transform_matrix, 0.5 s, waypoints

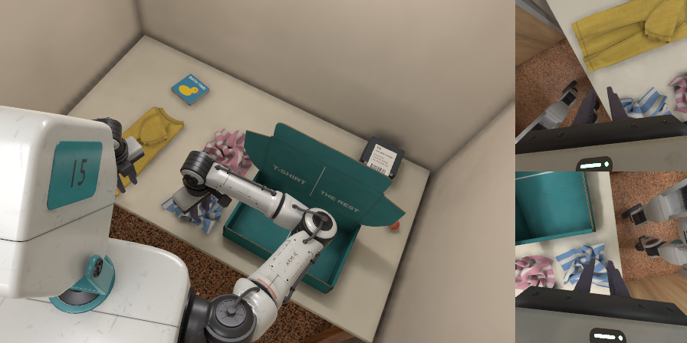R 380 -110 113, 0 0 -100, -80 60 0, 29. L 419 110 113, 0 0 -100, 81 -59 0, 29. Base. Camera -42 -227 1179, 48 -2 -88, 16 -98 11
right matrix: -0.604 -0.797 0.000 0.380 -0.797 0.604 -0.004 -0.110 0.003 -0.002 -1.000 0.113; gripper: 0.029
left matrix: 0.585 0.811 0.001 0.419 0.811 -0.585 0.001 0.110 0.002 0.000 -1.000 0.113; gripper: 0.029
base: 0.000 0.000 0.000

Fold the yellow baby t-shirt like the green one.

right matrix: -0.604 -0.797 0.000 0.379 -0.797 0.604 -0.004 -0.109 0.003 -0.002 -1.000 0.112
left matrix: 0.585 0.811 0.003 0.419 0.811 -0.585 -0.001 0.110 0.002 0.003 -1.000 0.113
base: 0.021 0.000 0.039
